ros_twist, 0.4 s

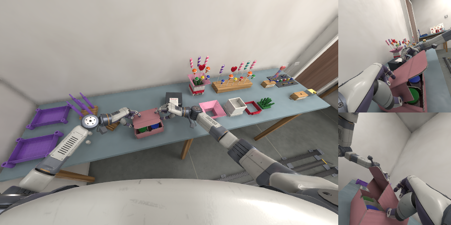R 513 60 100, -6 87 -50, 13 50 86, 32, tips 15 15 125, 15 79 126, 6 44 74, -10 40 66, -21 40 59. L 474 197 103, 8 -54 -83, -74 53 -42, 33, tips 15 -13 124, 15 -80 125, 7 -44 75, -10 -40 66, -22 -39 59. Base. Head 0 54. Camera 122 0 669, 59 0 -81, 0 -100 0

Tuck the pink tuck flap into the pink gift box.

right_twist: {linear: {x: 0.000, y: 0.000, z: 0.000}, angular: {x: 0.00, y: 0.00, z: 0.00}}
right_gripper: {position: 0.043}
right_thumb: {thumb_x: 0.000, thumb_y: -0.003, thumb_z: 0.000}
right_index: {index_x: 0.000, index_y: 0.000, index_z: 0.000}
right_middle: {middle_x: 0.000, middle_y: 0.000, middle_z: 0.000}
right_ring: {ring_x: 0.000, ring_y: 0.000, ring_z: 0.000}
right_little: {little_x: 0.000, little_y: 0.000, little_z: 0.000}
left_twist: {linear: {x: 0.008, y: -0.020, z: -0.014}, angular: {x: 0.00, y: -0.01, z: 0.03}}
left_gripper: {position: 0.032}
left_thumb: {thumb_x: 0.000, thumb_y: 0.000, thumb_z: 0.000}
left_index: {index_x: 0.000, index_y: 0.000, index_z: 0.000}
left_middle: {middle_x: 0.000, middle_y: 0.000, middle_z: 0.000}
left_ring: {ring_x: 0.000, ring_y: 0.000, ring_z: 0.000}
left_little: {little_x: 0.000, little_y: 0.000, little_z: 0.000}
cmd_vel: {linear: {x: 0.000, y: 0.000}, angular: {z: 0.000}}
head: {pan: 0.00, tilt: 0.00}
